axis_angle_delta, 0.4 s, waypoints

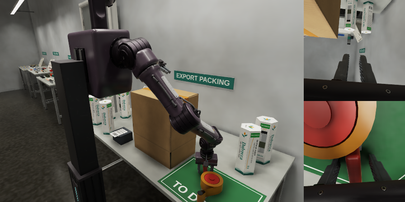R 425 -342 21, 14 9 -99, -58 81 -1, 55. L 621 133 511, 7 -91 -42, 100 7 0, 20. Base. Camera -332 -780 725, 62 72 -32, 75 -66 -3

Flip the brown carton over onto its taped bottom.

right position: 0.0 0.1 10.8; rotation: -0.44 0.89 -0.10 0.2
left position: 0.1 0.0 0.0; rotation: -0.90 0.43 -0.06 0.1
base: 0.0 0.0 0.0
